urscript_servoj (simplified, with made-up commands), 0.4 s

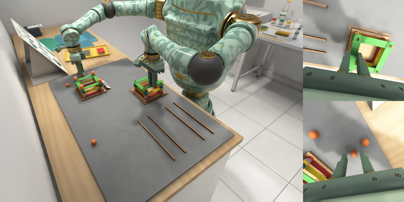R joints 99 49 -101 76 -116 95 22, 573 -353 47, -1 0 -100, -39 -92 1, 33. L joints 96 22 -90 122 122 -110 -44, 361 40 92, 1 0 -100, -1 -100 0, 17. Torso joints 280. Base. Camera 760 611 550, -44 -64 -63, -82 58 -2
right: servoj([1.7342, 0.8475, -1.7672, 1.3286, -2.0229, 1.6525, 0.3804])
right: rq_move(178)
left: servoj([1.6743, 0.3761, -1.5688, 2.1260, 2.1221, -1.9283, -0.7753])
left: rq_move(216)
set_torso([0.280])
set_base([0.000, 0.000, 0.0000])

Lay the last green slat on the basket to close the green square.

right: servoj([1.6942, 0.8387, -1.7642, 1.3195, -2.0306, 1.6111, 0.4016])
left: servoj([1.6417, 0.3781, -1.5812, 2.1233, 2.0776, -1.9201, -0.7836])
left: rq_move(234)
set_base([0.000, 0.000, 0.0003])
